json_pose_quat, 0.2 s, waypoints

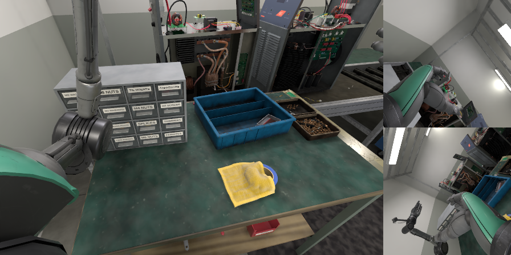R 388 -94 539, -18 98 11, 97 19 -12, 92, tips 15 -7 124, 21 99 125, 4 101 125, -12 101 122, -28 100 104. L 499 387 654, 100 -6 6, -6 -100 -3, 91, tips 15 6 124, 21 -99 125, 4 -101 125, -13 -101 122, -28 -100 104. Camera 78 38 581, 68 34 -65, 45 -89 0
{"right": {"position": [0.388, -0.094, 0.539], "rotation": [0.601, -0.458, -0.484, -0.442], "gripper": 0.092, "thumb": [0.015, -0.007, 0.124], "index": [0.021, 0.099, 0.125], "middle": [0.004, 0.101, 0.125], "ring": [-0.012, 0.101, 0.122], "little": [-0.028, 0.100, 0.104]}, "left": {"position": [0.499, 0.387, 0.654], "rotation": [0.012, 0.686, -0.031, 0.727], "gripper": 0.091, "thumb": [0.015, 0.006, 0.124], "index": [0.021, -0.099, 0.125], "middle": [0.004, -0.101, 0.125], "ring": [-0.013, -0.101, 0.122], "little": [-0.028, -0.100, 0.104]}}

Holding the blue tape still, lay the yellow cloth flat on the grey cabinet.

{"right": {"position": [0.404, -0.092, 0.514], "rotation": [0.668, -0.482, -0.400, -0.403], "gripper": 0.057, "thumb": [0.015, 0.012, 0.124], "index": [0.021, 0.081, 0.126], "middle": [0.004, 0.081, 0.125], "ring": [-0.012, 0.081, 0.122], "little": [-0.027, 0.086, 0.109]}, "left": {"position": [0.508, 0.369, 0.624], "rotation": [0.011, 0.691, -0.064, 0.720], "gripper": 0.056, "thumb": [0.015, -0.012, 0.124], "index": [0.021, -0.081, 0.126], "middle": [0.004, -0.081, 0.125], "ring": [-0.012, -0.081, 0.122], "little": [-0.027, -0.086, 0.109]}}
